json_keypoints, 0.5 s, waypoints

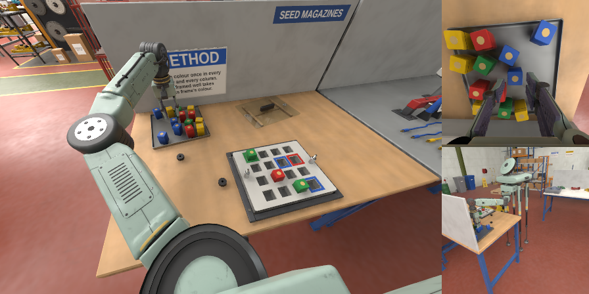R 858 88 94, -1 0 -100, -5 100 0, 41. Base. Camera 233 -17 499, 66 -14 -74, -21 -98 0
{"arm": {"points": [859.3, 88.2, 214.0, 859.9, 57.3, 94.1, 856.6, 118.7, 94.0]}, "base": [0.0, 0.0, 0.000]}

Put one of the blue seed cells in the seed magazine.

{"arm": {"points": [859.4, 85.9, 173.8, 860.2, 55.1, 53.8, 856.9, 116.5, 53.8]}, "base": [0.0, 0.1, 0.000]}
